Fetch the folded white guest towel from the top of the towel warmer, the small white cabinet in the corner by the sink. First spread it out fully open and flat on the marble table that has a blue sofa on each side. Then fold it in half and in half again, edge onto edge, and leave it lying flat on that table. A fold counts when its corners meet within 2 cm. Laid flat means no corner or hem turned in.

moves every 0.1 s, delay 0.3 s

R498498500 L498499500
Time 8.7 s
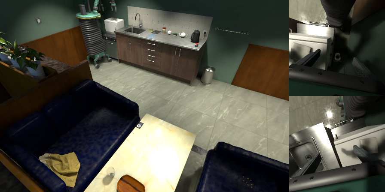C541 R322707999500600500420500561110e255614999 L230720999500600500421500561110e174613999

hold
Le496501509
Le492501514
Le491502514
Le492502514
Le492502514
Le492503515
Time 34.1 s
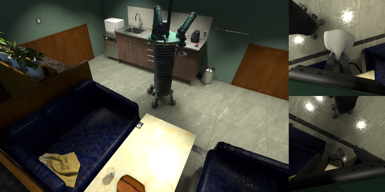C541 R550707722502599487599500513110e545609804 L624727723504599486548486414017e661625790

B565538461
B564537461
B563537461
B563537461
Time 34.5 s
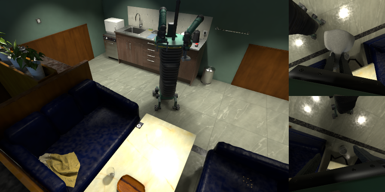C541 R555707704501599487600500502110e557609788 L628727697502599485539486409017e671625764

B562536462
B561535463
B560535464
B558534464
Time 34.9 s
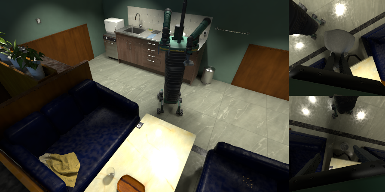C541 R558707683499599487600500490110e570609767 L629727667501599485527486405017e680625729

B556533465
B555533466
B554532467
B552531468
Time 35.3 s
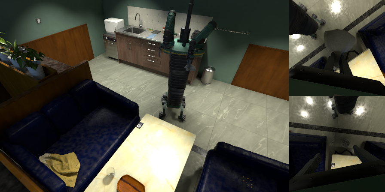C541 R558707664497599487598500479110e579609745 L627727640499599485517486402017e685625695

B550530470
B548528471
B546527472
B543526473
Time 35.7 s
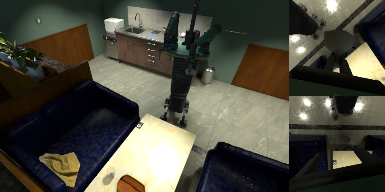C541 R556707644496599488595500468110e587609720 L623727613497599486506486401017e686625657

B541525474
B538523476
B536521478
B533520480
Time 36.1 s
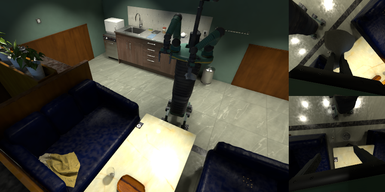C541 R554707632495599488592500461110e590609707 L617727595496599486498486401017e684625638

B531519481
B528517482
B525515484
B522514486
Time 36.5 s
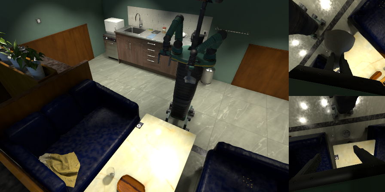C541 R551707620494599488589500455110e592609693 L612727580495599486492486401017e681625617

B519512488
B517510490
B514508492
B510507494
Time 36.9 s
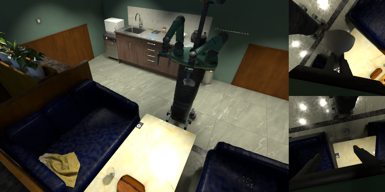C541 R548707613494599489587500451110e593609682 L607727569495599486487486402017e678625602

B507505495
B505503497
hold
hold
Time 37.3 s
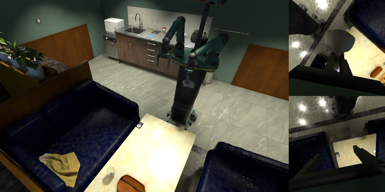C541 R546707608494599489586500449110e593609676 L605727564494599487484486402017e676625593

hold
hold
hold
hold
